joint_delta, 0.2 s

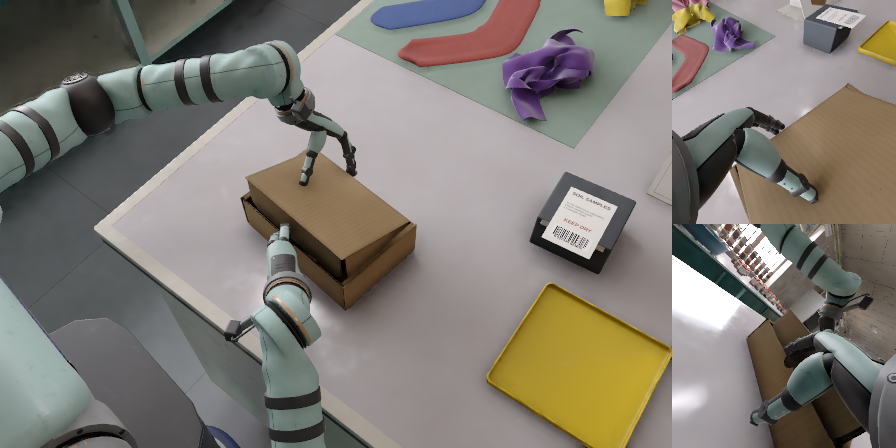R joints 20 21 -28 128 51 -75 22, 414 -14 66, 27 32 -91, 59 69 42, 81, tips 13 -10 103, 18 89 104, 3 89 105. L joints 71 35 -49 73 102 -87 74, 574 47 93, -43 -39 -81, -90 17 40, 81, tips 13 11 103, 18 -87 105, 4 -90 105. Torso joints 248. Base. Camera 140 -480 924, 37 44 -82, 71 -70 -6

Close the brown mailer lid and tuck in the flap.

R501494496514495482517499t500500501i500499500m498506499 L478512505542450539497491t497493502i500498499m500500500 B500500500
